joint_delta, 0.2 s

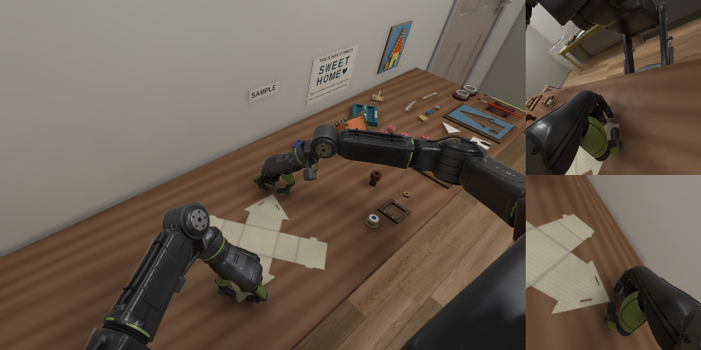R joints 66 36 -75 80 70 -48 1, 589 -120 10, 3 2 -100, 74 67 3, 10, tips 18 29 106, 18 65 107, 6 43 75, -10 40 66, -21 39 59. L joints 54 37 -64 95 101 -92 -85, 370 118 7, -2 -1 -100, 74 67 -2, 10, tips 17 -29 106, 18 -65 108, 6 -43 74, -10 -40 66, -22 -39 60. Torso joints 284. Base. Camera 86 304 670, 59 -45 -67, -56 -82 6

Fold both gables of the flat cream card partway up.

R494498500490502507491501t500500500i500500500m500500500r500500500l500500500 L492501497495493506491501t500500500i500501500m500500501r500500500l501500500 B500500500
